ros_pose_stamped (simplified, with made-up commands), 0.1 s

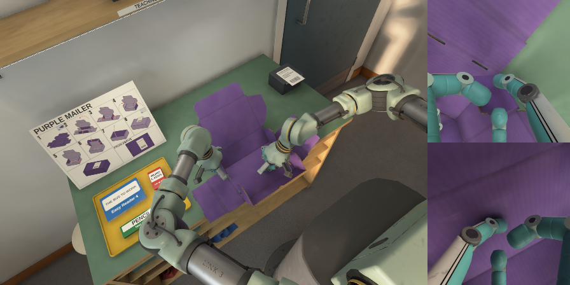R 475 -23 833, 15 32 -93, 72 62 33, 12, tips 0 4 144, 16 10 109, -16 9 108. L 561 149 883, -1 -16 -99, 43 89 -15, 9, tips 0 0 147, 17 -9 108, -17 -9 108. Base. Camera 158 291 1670, 54 -21 -82, -53 -84 -13
right_pose: {position: {x: 0.4748, y: -0.0232, z: 0.8330}, orientation: {x: 0.400, y: 0.899, z: 0.181, w: 0.003}}
right_gripper: {position: 0.0121}
right_thumb: {thumb_x: 0.0000, thumb_y: 0.0043, thumb_z: 0.1443}
right_index: {index_x: 0.0163, index_y: 0.0099, index_z: 0.1087}
right_middle: {middle_x: -0.0163, middle_y: 0.0093, middle_z: 0.1085}
left_pose: {position: {x: 0.5612, y: 0.1487, z: 0.8833}, orientation: {x: 0.218, y: 0.973, z: -0.078, w: 0.014}}
left_gripper: {position: 0.0094}
left_thumb: {thumb_x: 0.0000, thumb_y: -0.0001, thumb_z: 0.1469}
left_index: {index_x: 0.0165, index_y: -0.0093, index_z: 0.1084}
left_middle: {middle_x: -0.0167, middle_y: -0.0091, middle_z: 0.1081}
base: {forward: 0.0000, left: 0.0000, turn_left: 0.000}

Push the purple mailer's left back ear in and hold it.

right_pose: {position: {x: 0.4747, y: -0.0231, z: 0.8271}, orientation: {x: 0.400, y: 0.899, z: 0.178, w: 0.001}}
right_gripper: {position: 0.0164}
right_thumb: {thumb_x: 0.0000, thumb_y: -0.0100, thumb_z: 0.1513}
right_index: {index_x: 0.0164, index_y: 0.0100, index_z: 0.1086}
right_middle: {middle_x: -0.0163, middle_y: 0.0094, middle_z: 0.1084}
left_pose: {position: {x: 0.5397, y: 0.1488, z: 0.8828}, orientation: {x: 0.218, y: 0.973, z: -0.075, w: 0.009}}
left_gripper: {position: 0.0092}
left_thumb: {thumb_x: 0.0000, thumb_y: 0.0004, thumb_z: 0.1467}
left_index: {index_x: 0.0169, index_y: -0.0094, index_z: 0.1087}
left_middle: {middle_x: -0.0167, middle_y: -0.0094, middle_z: 0.1089}
base: {forward: 0.0000, left: 0.0001, turn_left: 0.000}
